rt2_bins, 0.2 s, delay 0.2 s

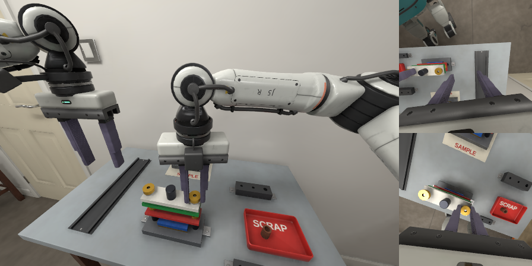R 379 -57 148, 0 0 -100, -18 -98 0, 27. L 472 157 222, 0 0 -100, 31 95 0, 70. Base. Camera 160 -20 434, 87 -20 -45, -22 -98 0

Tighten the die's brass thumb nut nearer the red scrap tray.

0 127 128 128 128 129 43 254 128 128 128 128 128 128 116 128 128 128
